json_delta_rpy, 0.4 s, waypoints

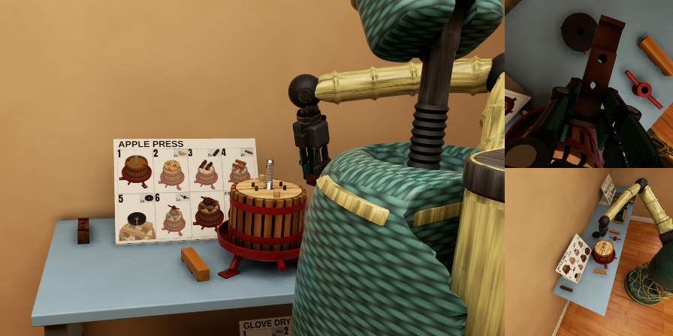R 646 -335 224, 4 -29 -96, -99 -16 1, 29. Camera -387 574 591, 80 -54 -26, -55 -83 5

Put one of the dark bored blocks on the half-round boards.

{"arm": {"position": {"x": -0.9, "y": 74.9, "z": 83.3}, "rotation": {"roll": 0.0, "pitch": -0.2, "yaw": 25.8}, "grip": 0.00}}
